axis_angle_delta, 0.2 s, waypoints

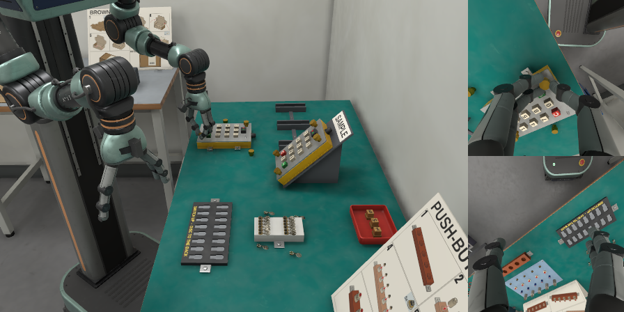R 477 -204 202, 0 0 -100, 0 100 0, 126, tips 0 -75 146, 12 74 147, -12 74 147. L 235 252 53, 0 0 -100, -100 2 0, 7, tips 0 13 145, 12 -12 147, -12 -10 146. Base. Camera 1031 -570 679, -53 66 -54, 79 61 -4

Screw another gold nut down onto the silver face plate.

right position: 0.0 0.0 0.0; rotation: 0.24 -0.97 0.03 0.1
left position: 0.1 0.2 -0.1; rotation: 0.00 0.00 -1.00 52.7; gripper: 0.0; thumb: 0.0 -1.1 -0.5; index: 0.0 0.9 -0.4; middle: 0.0 0.6 -0.2
base: 0.0 0.0 0.1
